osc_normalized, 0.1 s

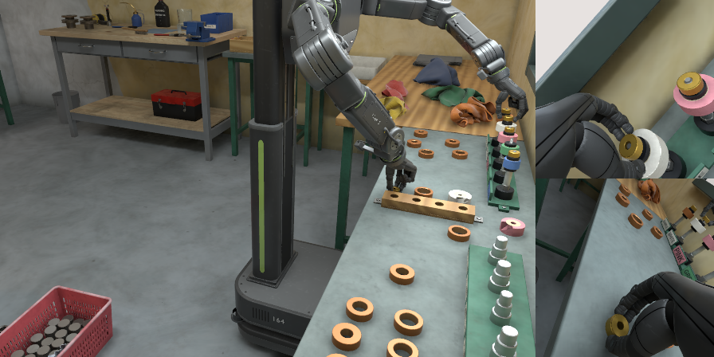R 338 -221 13, 0 0 -100, 43 90 0, 22, tips 13 21 105, 20 56 106, 5 56 105, -8 34 55, -18 32 50. L 610 146 142, 0 0 -100, -98 17 0, 31, tips 13 -18 104, 20 -61 105, 5 -61 105, -8 -34 55, -18 -32 50. Base. Camera 442 -1351 563, -35 83 -43, 92 39 0

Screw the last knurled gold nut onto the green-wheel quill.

[0.000, 0.000, 0.000, 0.000, 0.000, 0.000, 0.49, -0.002, 0.008, 0.000, 0.000, 0.000, 0.000, 0.000, 0.000, 0.000, 0.000, 0.000, 0.000, 0.000, 0.000, 0.000, 0.000, 0.000, 0.000, 0.000, 0.000, 0.000, 0.24, 0.000, 0.000, 0.000, 0.000, 0.000, 0.000, 0.000, 0.000, 0.000, 0.000, 0.000, 0.000, 0.000, 0.000, 0.000, 0.000, 0.000, 0.000]
